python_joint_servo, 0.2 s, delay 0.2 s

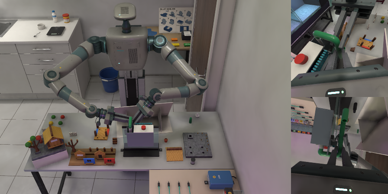R joints 85 37 -112 99 1 25 71, 591 32 272, -1 95 -31, -100 -1 1, 18. L joints 56 42 -69 120 -123 55 14, 586 41 219, 35 -61 -71, -86 -51 1, 20. Torso joints 810. Base. Camera 1852 160 1491, -77 -2 -63, 0 100 -2
right.servo_j([1.480, 0.646, -1.963, 1.722, 0.012, 0.437, 1.243])
right.gripper.move(0.018)
left.servo_j([0.969, 0.740, -1.202, 2.096, -2.144, 0.963, 0.243])
left.gripper.move(0.020)
torso.move(0.810)
base.move(0.000, 0.000, 0.000)

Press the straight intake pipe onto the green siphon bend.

right.servo_j([1.481, 0.643, -1.966, 1.721, 0.013, 0.437, 1.247])
right.gripper.move(0.000)
left.servo_j([0.979, 0.749, -1.197, 2.114, -2.142, 0.978, 0.249])
left.gripper.move(0.034)
